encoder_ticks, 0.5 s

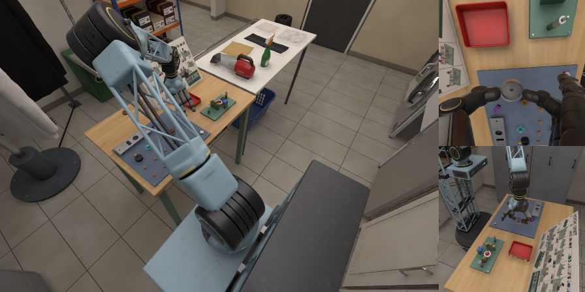R joints 5 52 -41 91 40 53 127, 682 -392 117, 0 0 -100, -99 13 0, 38, tips 0 -32 158, 30 99 175, 0 29 160, -30 99 175. Torso joints 578. Base. Camera -16 145 862, 36 -47 -81, -80 -60 0
2109,2637,1580,3082,2507,2651,3492,38,0,-32,158,30,99,175,0,29,160,-30,99,175,578,0,0,2048

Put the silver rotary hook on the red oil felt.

2231,2683,1533,3014,2546,2710,3614,23,0,-28,157,30,99,175,0,23,157,-30,99,175,578,0,0,2048
